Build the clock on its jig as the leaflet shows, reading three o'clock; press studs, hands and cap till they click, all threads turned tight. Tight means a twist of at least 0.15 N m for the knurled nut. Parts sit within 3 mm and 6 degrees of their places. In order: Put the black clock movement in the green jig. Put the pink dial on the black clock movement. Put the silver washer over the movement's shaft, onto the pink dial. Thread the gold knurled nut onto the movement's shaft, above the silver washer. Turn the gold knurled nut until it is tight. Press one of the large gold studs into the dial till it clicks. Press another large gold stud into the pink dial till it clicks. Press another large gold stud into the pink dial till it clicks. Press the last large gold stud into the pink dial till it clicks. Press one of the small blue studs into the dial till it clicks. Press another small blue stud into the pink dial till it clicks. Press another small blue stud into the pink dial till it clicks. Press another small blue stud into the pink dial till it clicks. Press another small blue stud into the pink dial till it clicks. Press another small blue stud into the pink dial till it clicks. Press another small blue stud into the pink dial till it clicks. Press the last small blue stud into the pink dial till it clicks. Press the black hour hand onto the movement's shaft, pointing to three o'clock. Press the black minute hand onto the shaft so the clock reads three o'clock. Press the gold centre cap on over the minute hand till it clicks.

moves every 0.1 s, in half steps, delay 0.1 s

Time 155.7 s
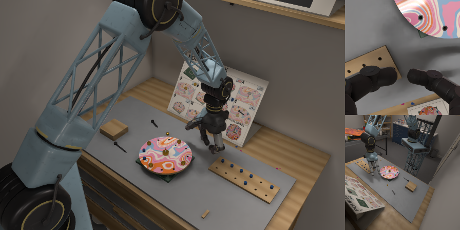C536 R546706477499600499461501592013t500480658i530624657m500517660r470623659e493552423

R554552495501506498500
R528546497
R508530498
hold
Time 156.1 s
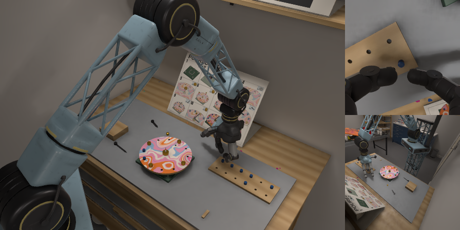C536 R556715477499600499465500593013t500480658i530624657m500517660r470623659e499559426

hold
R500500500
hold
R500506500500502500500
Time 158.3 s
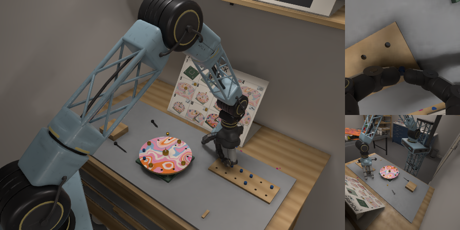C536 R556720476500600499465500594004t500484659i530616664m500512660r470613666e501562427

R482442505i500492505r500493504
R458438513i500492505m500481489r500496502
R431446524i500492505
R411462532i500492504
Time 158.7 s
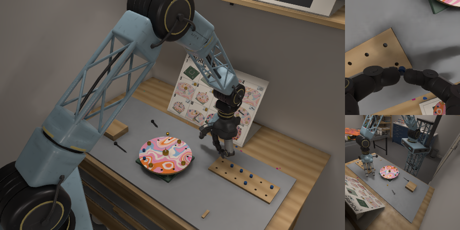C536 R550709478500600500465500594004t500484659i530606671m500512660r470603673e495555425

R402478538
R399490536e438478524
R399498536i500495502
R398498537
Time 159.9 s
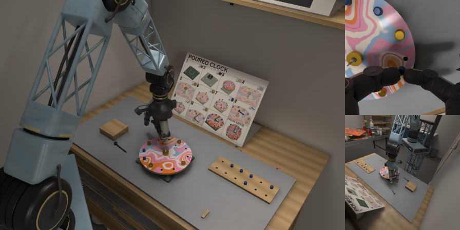C536 R492708499500600499465501594004t500484659i530595676m500512660r470602674e462545437

hold
R500502500
hold
hold
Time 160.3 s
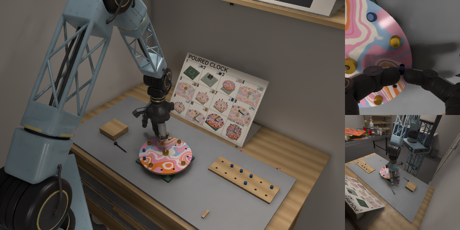C536 R491710499500600499465501594004t500484659i530595676m500512660r470602674e462547439

hold
R500502500
R501506498
R503510499
R501510498
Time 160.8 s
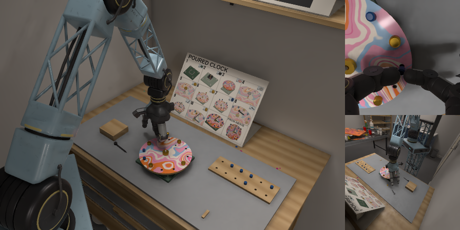C536 R491711500500600499465501594004t500484659i530595676m500512660r470602674e462547439

R500506500
hold
hold
hold
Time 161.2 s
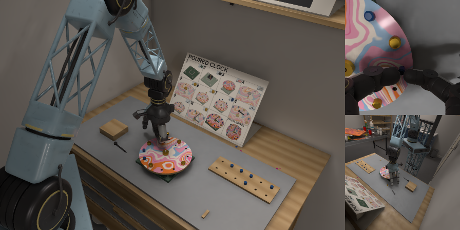C536 R491712500500600499465501594004t500484659i530595676m500512660r470602674e463548440

R500506500
R500514500
R500518500
R501518498
R501518498
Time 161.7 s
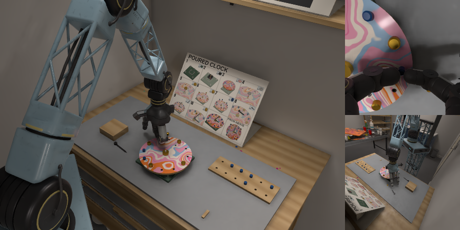C536 R491713500500600499465501594004t500484658i530595676m500512660r470602674e463549441

hold
R501506498
R501496498
R501496498
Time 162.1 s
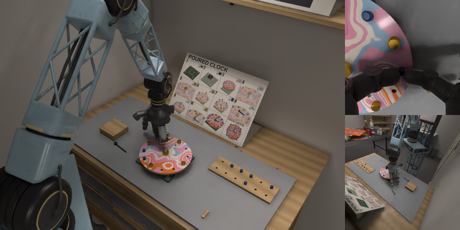C536 R491714500500600499465501594004t500484658i530595676m500512660r470602674e463549441

R501496498
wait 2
Rt500509495m500485491r500505497
Rt500503498m500495497r500502499
Rt500499500m500501500r500501500
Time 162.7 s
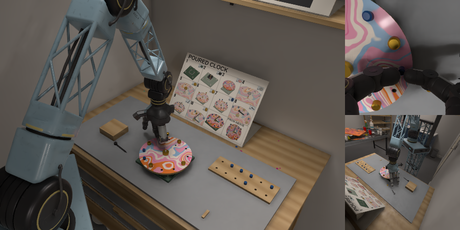C536 R491713500500600499465501594004t500484658i530595676m500512661r470602674e463549441

Rr500499501
Rt500498500m500501500
Rm500501500
Rt500496500i500505497m500504500r500504497
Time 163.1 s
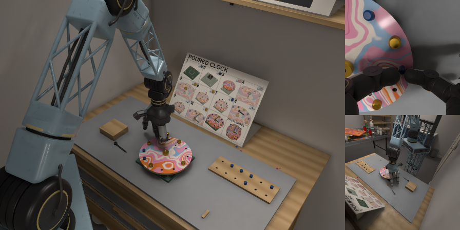C536 R491713500500600499465501594006t500484658i530595676m500513661r470602674e463548441

Rt500497500i500515492m500504500r500509494
Ri500517491r500514491
Ri500520487r500521485
R498498499i500514490r500517488
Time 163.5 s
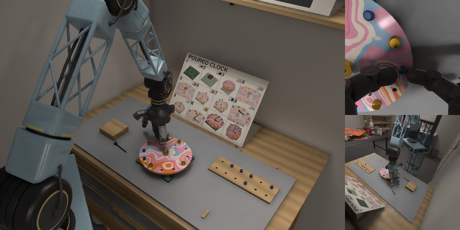C536 R491713500500600499465501594012t500481658i530608669m500516661r470605672e463549441

R500484500i500511492m500500499r500508494
R507472497i500506495r500506494e489484488
R528470487
R553480475i500502498r500504496
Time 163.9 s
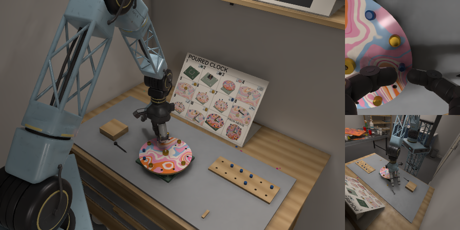C536 R491710499500600499465501594013t500480658i530623659m500517660r470620661e462547439

R583490466500500500500
R600496459
R607500456
R608502454
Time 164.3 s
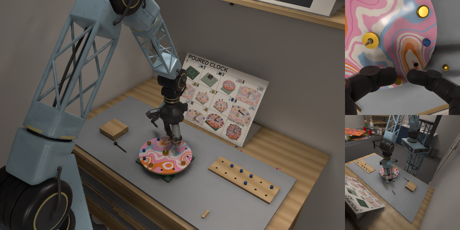C536 R506707493500600499465501594013t500480658i530625657m500517660r470624657e470546434

R609500455
R608500454
R607500456
R605500455
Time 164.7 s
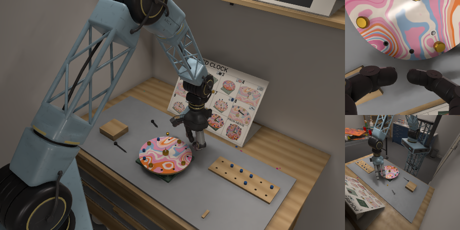C536 R529708484499600499465501594013t500480658i530625657m500517660r470624657e482548428

R607500456
R607504456e549524480
R600518459e552532487
R585534463
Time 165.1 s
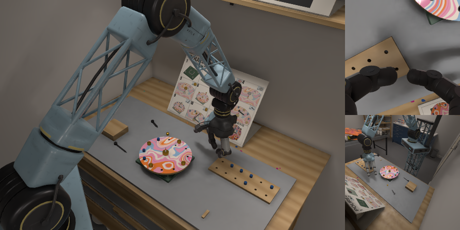C536 R551708475499600499465500594013t500480658i530625657m500517660r470624657e494553423

R558540474
R528538487
R508522498
R500508500
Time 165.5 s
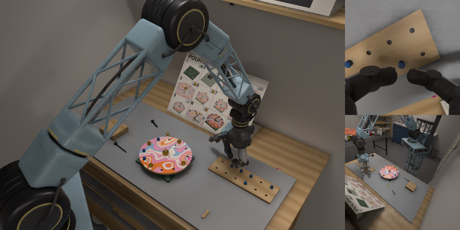C536 R563715470499600499465500594013t500480658i530625657m500517660r470624657e503560422

hold
R498500499
R500502500
R500512500
